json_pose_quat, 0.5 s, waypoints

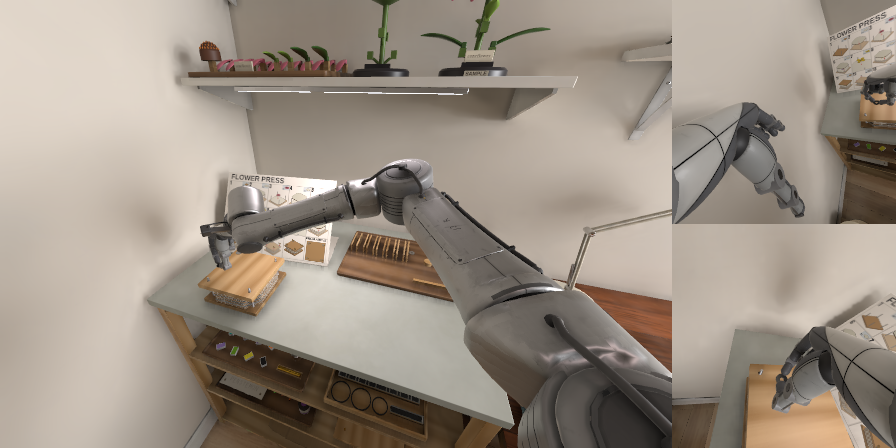R 740 14 122, -6 21 -98, 95 31 0, 3, tips 17 37 123, 19 65 124, 7 48 68, -11 46 60. L 604 303 378, 0 0 -100, -100 0 0, 104, tips 9 10 133, 25 -112 135, 6 -113 135, -11 -113 131. Base. Head -27 30. Camera 137 -39 556, 77 -39 -51, -45 -89 0
{"right": {"position": [0.740, 0.014, 0.122], "rotation": [0.087, -0.583, -0.805, -0.066], "gripper": 0.003, "thumb": [0.017, 0.037, 0.123], "index": [0.019, 0.065, 0.124], "middle": [0.007, 0.048, 0.068], "ring": [-0.011, 0.046, 0.060]}, "left": {"position": [0.604, 0.303, 0.378], "rotation": [0.000, 0.707, -0.707, -0.002], "gripper": 0.104, "thumb": [0.009, 0.010, 0.133], "index": [0.025, -0.112, 0.135], "middle": [0.006, -0.113, 0.135], "ring": [-0.011, -0.113, 0.131]}, "base": [0.000, 0.000, 0.000], "head": [-0.467, 0.528]}

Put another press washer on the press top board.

{"right": {"position": [0.748, 0.047, 0.111], "rotation": [0.087, -0.606, -0.788, -0.064], "gripper": 0.000, "thumb": [0.018, 0.041, 0.122], "index": [0.019, 0.061, 0.122], "middle": [0.007, 0.048, 0.070], "ring": [-0.011, 0.046, 0.062]}, "left": {"position": [0.604, 0.303, 0.379], "rotation": [0.000, 0.707, -0.707, -0.001]}, "base": [0.000, 0.000, 0.001]}
